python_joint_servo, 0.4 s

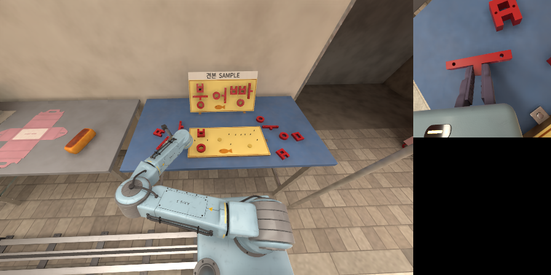R joints -82 87 -75 112 -8 -94 -72, 520 396 845, 40 64 -66, 85 -53 1, 13. Torso joints 535. Camera 16 180 1516, 62 -3 -78, -6 -100 0
arm.servo_j([-1.433, 1.523, -1.310, 1.958, -0.147, -1.641, -1.259])
arm.gripper.move(0.013)
torso.move(0.535)

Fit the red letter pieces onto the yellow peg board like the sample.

arm.servo_j([-1.489, 1.481, -1.400, 2.109, -0.243, -1.515, -1.135])
arm.gripper.move(0.001)
